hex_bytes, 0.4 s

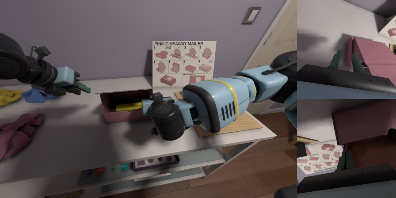R 19 287 344, -14 40 91, -99 1 -16, 2. L -263 230 322, 16 81 56, 98 -20 1, 34. Base. Head -9 40. Camera 392, 0 64 76, 100 0 0

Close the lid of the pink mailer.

800800800800800800FFF9FABA09FE62D43AAAE2A1800800800800800
